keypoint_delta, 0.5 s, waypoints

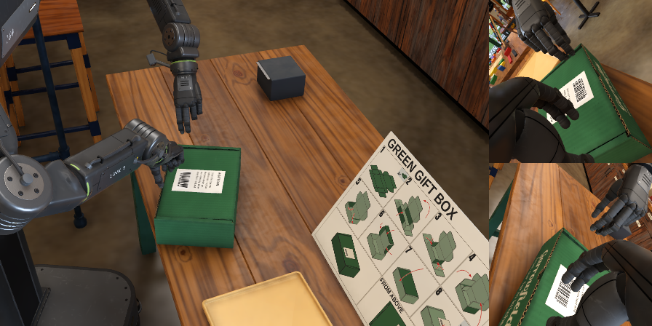R -153 841 950, 7 100 3, 18 -5 98, 37, tips 13 15 104, 20 64 105, 5 64 105, -8 34 56, -18 33 50. L -122 834 1131, 7 100 -5, -10 6 99, 38, tips 12 -15 105, 20 -65 105, 5 -64 105, -9 -34 55, -18 -32 50. Base. Camera 1759, 2 64 76, 100 -3 0

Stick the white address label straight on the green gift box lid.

R430444365476507514526490533t500491500i500508500m500509500l500500500 L408434598468509494533486455t500517500i500485500m500484500r500500500l500500500 B500500500
